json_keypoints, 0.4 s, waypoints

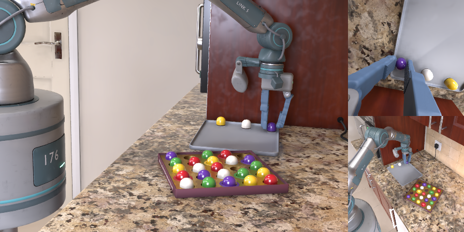R 622 399 23, -1 0 -100, -100 -2 1, 25. Camera 727 -976 361, -26 94 -23, 96 27 2
{"arm": {"points": [622.6, 399.5, 143.2, 643.8, 399.7, 23.0, 599.2, 398.7, 23.4]}}

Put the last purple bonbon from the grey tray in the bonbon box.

{"arm": {"points": [622.5, 398.0, 143.5, 643.7, 398.2, 23.3, 599.3, 397.2, 23.7]}}
